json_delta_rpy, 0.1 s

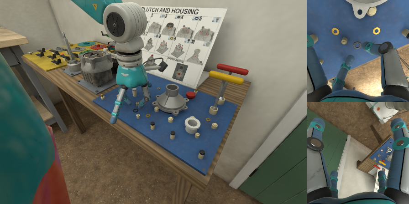R 383 -249 1301, 0 0 -100, 0 100 0, 126, tips 0 -73 123, 72 0 123, 0 72 123, -72 0 123. L 313 339 840, 0 0 -100, 35 -94 0, 23, tips 0 18 123, 96 0 108, 0 -18 123, -97 0 108. Base. Head 47 37. Camera 135 64 1091, 54 58 -61, 73 -68 0

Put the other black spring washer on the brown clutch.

{"left": {"position": {"x": -0.3, "y": 0.1, "z": -4.9}}}
